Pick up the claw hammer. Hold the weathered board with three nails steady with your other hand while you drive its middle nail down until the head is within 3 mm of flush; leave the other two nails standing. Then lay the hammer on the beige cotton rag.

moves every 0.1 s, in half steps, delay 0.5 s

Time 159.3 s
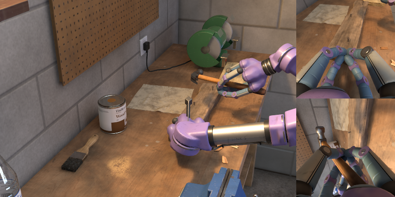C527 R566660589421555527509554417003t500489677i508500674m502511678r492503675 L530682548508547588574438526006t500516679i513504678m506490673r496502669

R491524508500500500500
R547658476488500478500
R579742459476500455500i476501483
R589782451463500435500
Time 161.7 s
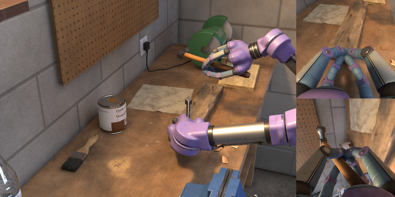C527 R552642597416545530503559420004t500488677i507499674m502511678r492503675 L530682548508547588574438526006t500516679i513504678m506490673r496502669

R425266540534500556500r525498481
R414232545532500555500
R431286536524500540500
R485456508505500510500r526497481
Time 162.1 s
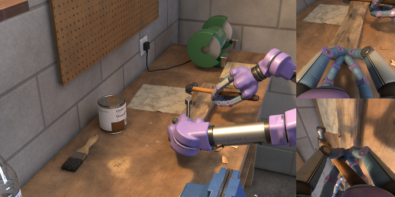C527 R564680590432570521517544412003t500489677i507499674m502511678r492502675 L530682548508547588574438526006t500516679i513504678m506490673r496502669

R544634478489500482500
R578744461475502457500
R591784452463502435500
R555666470475500457500
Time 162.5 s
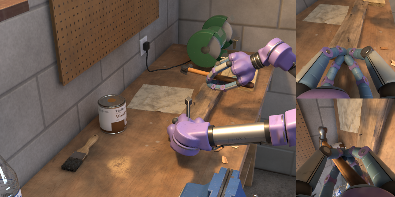C527 R554648596418549529505558419004t500488677i507499674m502512678r492503675 L530682548508547588574438526006t500516679i513504678m506490673r496502669

R477424514513498520500
R424262540534498556500
R414228545532500555500
R432284538524502540500
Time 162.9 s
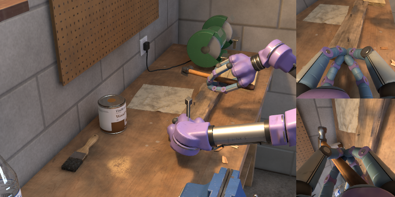C527 R559664593423558526511552415003t500489677i507499674m502511678r492502675 L530682548508547588574438526006t500516679i513504678m506490673r495502669

R488452507507500512500
R545630476491500483500
R578742461475500457500
R589784451461500434500
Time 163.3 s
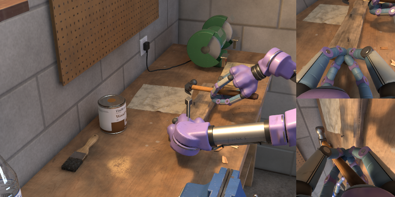C527 R558662593422557527510553416004t500488677i507499674m502512678r492503675 L530682548508547588574438526006t500516679i513504678m507490673r496502669

R572678463
R523450486509500513500
R491308503531500551500
R488350507524500540500
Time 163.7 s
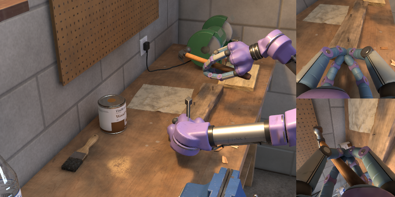C527 R555649595418550529506558418003t500489677i507499674m502511678r492502675 L530682548508547588574438526006t500516679i513504678m506490673r496502669

R496446505
R499492504
hold
hold
